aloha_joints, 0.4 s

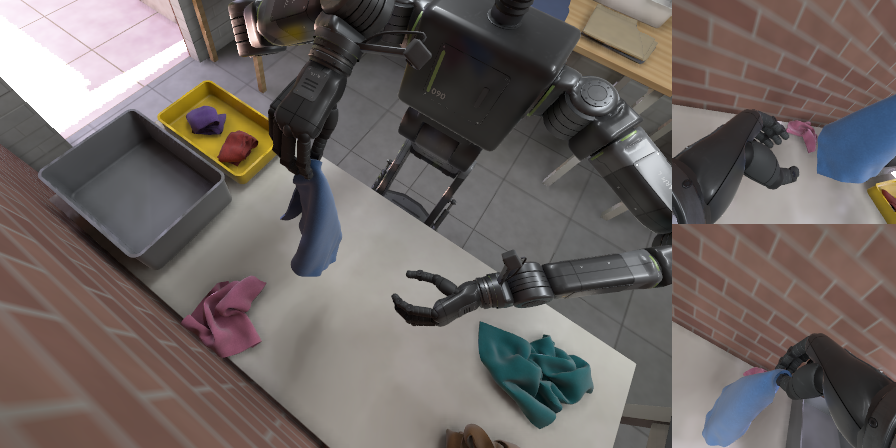R joints 97 29 -56 104 59 -103 63, 498 -88 483, 20 10 -97, 98 0 20, 0, tips 17 43 123, 22 57 125, 5 53 124, -12 50 122, -27 52 110. L joints 77 69 -93 114 73 -9 79, 478 147 248, 5 -89 -46, -100 -6 1, 45, tips 15 -17 125, 21 -77 126, 4 -77 126, -13 -77 122, -27 -79 109. Torso joints 351. Base. Camera 721 93 892, -38 -20 -90, -59 80 7
[1.336, 1.196, -1.632, 1.992, 1.271, -0.155, 1.375, 0.47, 0.015, -0.017, 0.125, 0.021, -0.077, 0.126, 0.004, -0.077, 0.126, -0.013, -0.077, 0.122, -0.027, -0.079, 0.109, 1.695, 0.503, -0.974, 1.819, 1.022, -1.793, 1.098, 0.00, 0.017, 0.043, 0.123, 0.022, 0.057, 0.125, 0.005, 0.053, 0.124, -0.012, 0.050, 0.122, -0.027, 0.052, 0.110, 0.351, 0.000, 0.000, 0.000]

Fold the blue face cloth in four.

[1.231, 1.279, -1.556, 1.998, 1.813, -0.077, 0.843, 0.52, 0.015, -0.015, 0.125, 0.021, -0.079, 0.126, 0.004, -0.079, 0.126, -0.013, -0.079, 0.122, -0.027, -0.082, 0.109, 1.714, 0.494, -0.968, 1.801, 1.031, -1.803, 1.089, 0.00, 0.019, 0.072, 0.107, 0.020, 0.038, 0.117, 0.005, 0.046, 0.120, -0.012, 0.050, 0.122, -0.027, 0.052, 0.110, 0.343, 0.000, 0.000, 0.000]
